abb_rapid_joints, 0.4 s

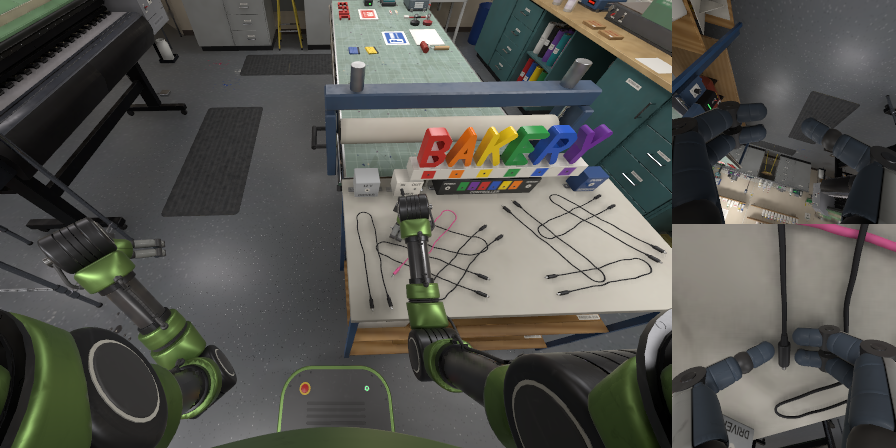R joints -2 11 100 -16 -73 -149, 595 -218 0, 4 8 -100, -89 46 0, 17, tips 0 -17 129, 12 16 130, -12 17 131. L joints 42 7 134 -12 -104 -120, 425 483 164, 48 -11 -87, -11 98 -19, 31, tips 0 25 130, 12 -24 131, -12 -24 131. Torso joints 575. Base. Head 0 55. Camera 105 1 750, 57 0 -82, 0 -100 0
T_ROB_R: MoveAbsJ [-2.2,10.9,100.0,-15.5,-73.3,-149.2], vmax, fine, tool0;
T_ROB_R: g_MoveTo 16.9;
T_ROB_R: Set_thumb [0.0,-17.5,128.8];
T_ROB_R: Set_index [11.5,16.2,130.4];
T_ROB_R: Set_middle [-11.5,16.9,130.6];
T_ROB_L: MoveAbsJ [41.8,6.8,134.3,-12.1,-104.1,-119.8], vmax, fine, tool0;
T_ROB_L: g_MoveTo 31.5;
T_ROB_L: Set_thumb [0.0,25.0,129.6];
T_ROB_L: Set_index [11.5,-23.6,130.6];
T_ROB_L: Set_middle [-11.5,-23.6,130.6];
Set_torso [575.4];
Set_base [0.0,0.0,0.0];
Set_head [-0.1,55.0];

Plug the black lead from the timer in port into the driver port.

T_ROB_R: MoveAbsJ [-2.2,10.9,99.4,-15.5,-73.2,-149.0], vmax, fine, tool0;
T_ROB_R: g_MoveTo 3.2;
T_ROB_R: Set_thumb [0.0,-10.6,129.6];
T_ROB_R: Set_index [11.5,7.9,130.3];
T_ROB_R: Set_middle [-11.5,8.7,130.6];
T_ROB_L: MoveAbsJ [41.7,6.9,134.3,-12.2,-104.2,-119.8], vmax, fine, tool0;
T_ROB_L: g_MoveTo 31.6;
T_ROB_L: Set_thumb [0.0,25.2,129.4];
T_ROB_L: Set_index [11.5,-23.6,130.3];
T_ROB_L: Set_middle [-11.5,-23.6,130.3];
